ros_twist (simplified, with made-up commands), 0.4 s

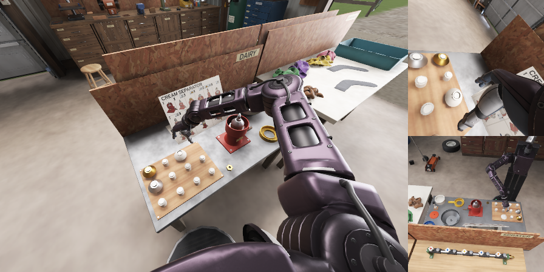R 538 -53 177, -6 -7 -100, 68 73 -9, 81, tips 12 -8 104, 20 86 105, 5 86 105, -8 34 55, -18 33 50. Base. Head -18 50. Camera 125 -26 679, 61 -20 -77, -31 -95 0

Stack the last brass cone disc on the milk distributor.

twist: {linear: {x: -0.034, y: 0.230, z: -0.076}, angular: {x: 0.00, y: -0.01, z: 0.22}}
gripper: {position: 0.081}
thumb: {thumb_x: 0.000, thumb_y: 0.000, thumb_z: 0.000}
index: {index_x: 0.000, index_y: 0.000, index_z: 0.000}
middle: {middle_x: 0.000, middle_y: 0.000, middle_z: 0.000}
ring: {ring_x: 0.000, ring_y: 0.000, ring_z: 0.000}
little: {little_x: 0.000, little_y: 0.000, little_z: 0.000}
cmd_vel: {linear: {x: 0.000, y: 0.000}, angular: {z: 0.000}}
head: {pan: 0.00, tilt: 0.00}
